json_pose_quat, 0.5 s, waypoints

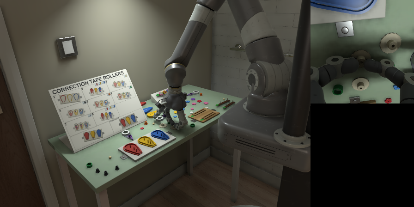R 462 -4 13, 9 -2 -100, 96 -26 9, 7, tips 0 -18 158, 30 116 164, 0 13 160, -30 117 163. Base. Camera -177 801 569, 63 -67 -39, -75 -66 -7
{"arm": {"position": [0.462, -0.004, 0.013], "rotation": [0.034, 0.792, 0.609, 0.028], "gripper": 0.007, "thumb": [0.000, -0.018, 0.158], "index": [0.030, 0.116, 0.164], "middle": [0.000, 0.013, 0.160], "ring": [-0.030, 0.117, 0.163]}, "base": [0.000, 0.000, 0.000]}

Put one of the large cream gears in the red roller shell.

{"arm": {"position": [0.468, 0.038, 0.056], "rotation": [0.032, 0.733, 0.679, 0.031], "gripper": 0.000, "thumb": [0.000, -0.016, 0.157], "index": [0.030, 0.110, 0.169], "middle": [0.000, 0.007, 0.157], "ring": [-0.030, 0.106, 0.171]}}
